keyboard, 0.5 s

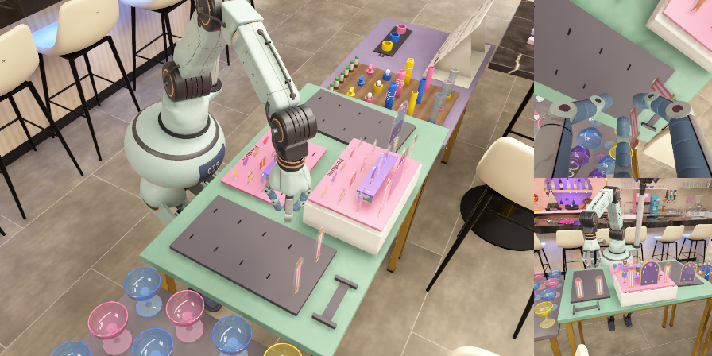R 58 845 772, -1 100 1, 86 1 -51, 30, tips 0 -23 146, 19 11 147, -20 12 147. Base. Camera 1019, 1 69 72, 100 -1 0

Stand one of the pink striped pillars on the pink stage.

> d25 f5 s97 x1
